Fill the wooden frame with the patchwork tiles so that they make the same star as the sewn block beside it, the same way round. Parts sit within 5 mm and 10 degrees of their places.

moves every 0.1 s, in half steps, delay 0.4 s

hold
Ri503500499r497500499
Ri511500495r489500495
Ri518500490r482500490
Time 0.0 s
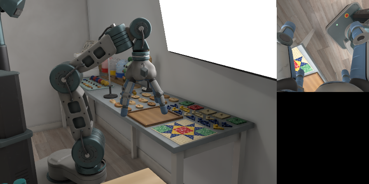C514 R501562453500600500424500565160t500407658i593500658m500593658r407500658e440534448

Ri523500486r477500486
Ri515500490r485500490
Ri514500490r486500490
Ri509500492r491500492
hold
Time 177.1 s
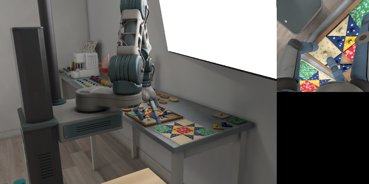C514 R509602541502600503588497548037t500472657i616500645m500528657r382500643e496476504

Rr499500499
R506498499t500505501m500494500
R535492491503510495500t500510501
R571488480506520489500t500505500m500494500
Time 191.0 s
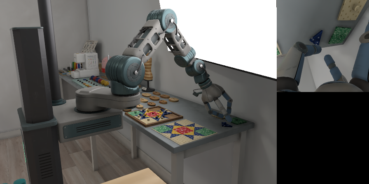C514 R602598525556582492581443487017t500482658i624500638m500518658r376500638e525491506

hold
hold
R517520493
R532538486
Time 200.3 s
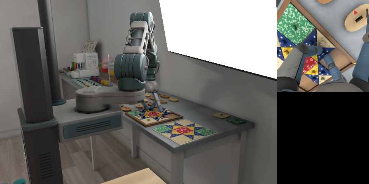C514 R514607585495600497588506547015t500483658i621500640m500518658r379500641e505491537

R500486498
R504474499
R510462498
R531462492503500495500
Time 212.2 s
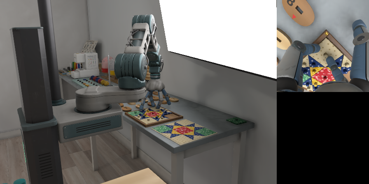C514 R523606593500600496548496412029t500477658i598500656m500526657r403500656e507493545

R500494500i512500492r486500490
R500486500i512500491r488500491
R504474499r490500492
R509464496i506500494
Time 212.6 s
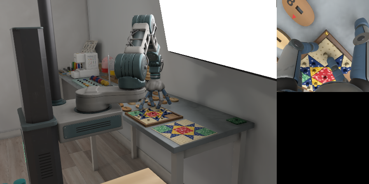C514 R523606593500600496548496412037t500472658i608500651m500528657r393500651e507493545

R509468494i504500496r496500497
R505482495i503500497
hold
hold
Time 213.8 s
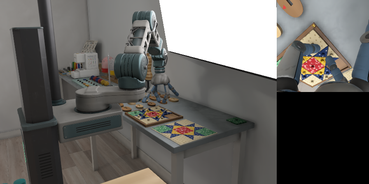C514 R537597585507599489561487422024t500478657i623500639m500521656r377500639e509489540

R611502433484452472500t500509496i496500504m500486493r505500504e517512474
R611502431486450470500t500501500i499500500m500498500r500500499
R611502431490450469500t500504498i498500502m500493496r503500503
R611500431494450469500t500496502i502500498m500506503r497500498
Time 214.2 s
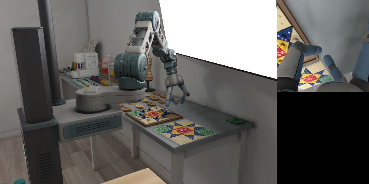C514 R561597572527595482580468450014t500483656i624500638m500516656r377500639e513491538

R611500431496452470500t500495503i502500498m500508504r497500498
R611502431498452470500m500509505
R611504433502450469500
R605502434504452471500
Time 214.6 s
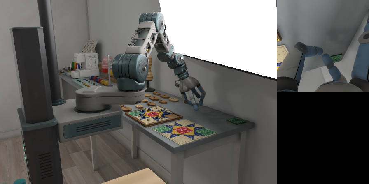C514 R588597556554584491583446487004t500487655i622500640m500510653r378500640e518492529

R594502439507456472500
R574500453508462476500
R552500465507472482500
R529498482506484491500
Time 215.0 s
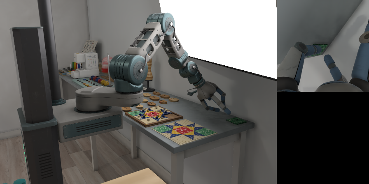C514 R611597543569571512570430514016t500482657i624500639m500517657r376500638e527494513

hold
hold
hold
hold
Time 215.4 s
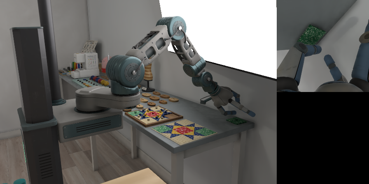C514 R620597537573563526559423522016t500482657i624500639m500517657r376500638e534498500

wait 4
R517520503
R533538502
R529536501
R508520500
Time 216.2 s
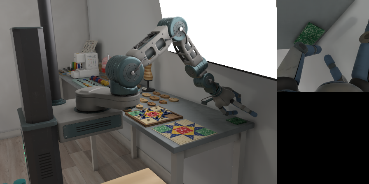C514 R620597537573563527559422522016t500482657i624500639m500517657r376500638e534499500

R487506507
R472504516
R450502528e474492523
R432502538t500498501
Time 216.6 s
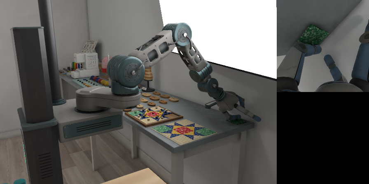C514 R625603537573563527559422522015t500483657i624500639m500517657r376500638e539505501

R421500544t500497501
R419502546
R419502546t500497501
R419502544t500496501
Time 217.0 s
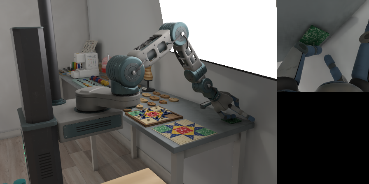C514 R614603544573563528559422522015t500484657i624500639m500517657r376500638e534502505

R419502546
R419502546t500496502
R419502546t500496502
R421502544t500495502
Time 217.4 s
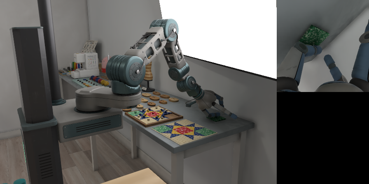C514 R597603553573563528559422522015t500483657i624500639m500517657r376500638e525499516

R419502546t500495502e439506544
R421502544e436506539
R436502535
R456500525
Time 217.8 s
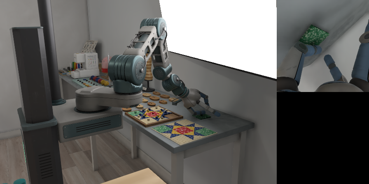C514 R581603562573563528559422522015t500483657i624500639m500517657r376500638e514498527

R478496512t500495502
R495488505498500502500
R500486500496500509500
R500488498492498520500t500501500
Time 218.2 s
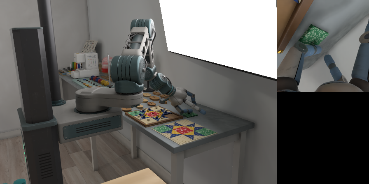C514 R569603569573563528559422522016t500482657i624500638m500517657r376500638e504498533

R496492499486498533500t500504499
R492492500482496544500
R488494502480494553500
R486494501479494557500t500501499
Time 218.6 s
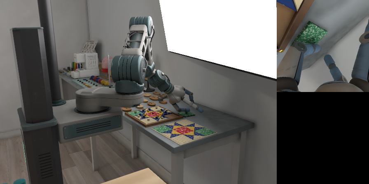C514 R568601569568569526564427525020t500478659i624500638m500517657r376500638e505493529

R486496501477494558500
R488496502478496555500
R492498502481496547500
R494500499485496536500
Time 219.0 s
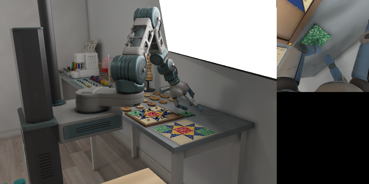C514 R565600569539591516584458535017t500482658i624500638m500517657r376500638e513486521

R496500499492498520500
hold
hold
hold
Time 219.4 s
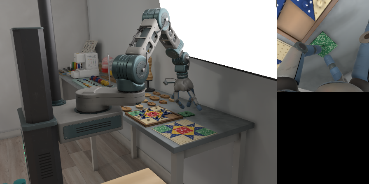C514 R562600568507600503591492542016t500482657i624500638m500517657r376500638e522489524

R498508500t500494500m500507500
R496514499500502500500t500490500m500511500
R496520499
R498524498
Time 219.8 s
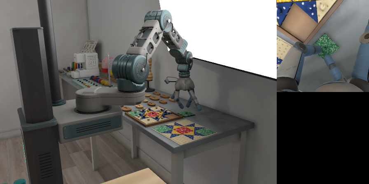C514 R562600568504600502591496542016t500482657i624500638m500517657r376500638e523490524

R500526500
R500526500
R500520500
R500512500
